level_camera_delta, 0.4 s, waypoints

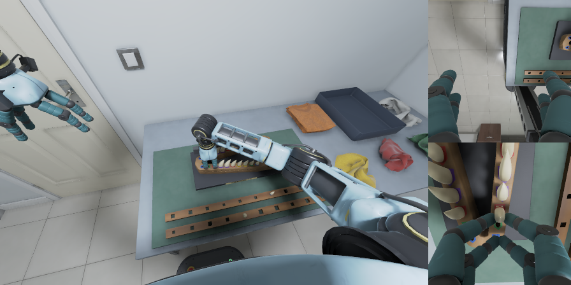R -18 596 353, 5 100 0, 18 0 -98, 7, tips 19 -11 130, 19 12 130, -19 5 131, -19 -6 131. L -380 282 268, 0 100 0, 98 0 21, 112, tips 19 66 131, 19 -66 131, -19 -66 131, -19 66 131. Base. Head -12 52. Camera 711, 0 79 61, 100 0 0

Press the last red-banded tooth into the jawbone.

R501507500500500500493t500508497i500487494m500484492r500514493 L501500500500500500500 B501500500
